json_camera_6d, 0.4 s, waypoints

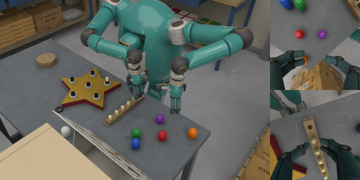R -3 21 1307, -1 76 66, 58 54 -61, 27, tips 0 -23 145, 12 21 146, -12 21 147. L 175 76 1137, -1 74 67, 2 -67 74, 48, tips 0 33 129, 12 -32 131, -12 -32 131. Base. Camera 948, 1 -75 -66
{"right": {"position": [-0.003, 0.021, 1.307], "rotation": [0.813, -0.376, 0.444, 0.582, 0.536, -0.612], "gripper": 0.027, "thumb": [0.000, -0.023, 0.145], "index": [0.012, 0.021, 0.146], "middle": [-0.012, 0.021, 0.147]}, "left": {"position": [0.175, 0.076, 1.137], "rotation": [-1.000, -0.016, 0.010, 0.018, -0.670, 0.742], "gripper": 0.048, "thumb": [0.000, 0.033, 0.129], "index": [0.012, -0.032, 0.131], "middle": [-0.012, -0.032, 0.131]}, "base": [0.000, 0.000, 0.000]}

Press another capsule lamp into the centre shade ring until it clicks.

{"right": {"position": [-0.006, 0.040, 1.330], "rotation": [0.808, -0.383, 0.448, 0.589, 0.530, -0.610], "gripper": 0.016, "thumb": [0.000, -0.017, 0.145], "index": [0.012, 0.015, 0.147], "middle": [-0.012, 0.015, 0.147]}, "left": {"position": [0.175, 0.076, 1.137], "rotation": [-0.999, -0.028, 0.020, 0.034, -0.668, 0.743], "gripper": 0.049, "thumb": [0.000, 0.034, 0.129], "index": [0.012, -0.033, 0.130], "middle": [-0.012, -0.032, 0.131]}, "base": [0.001, 0.000, 0.001]}
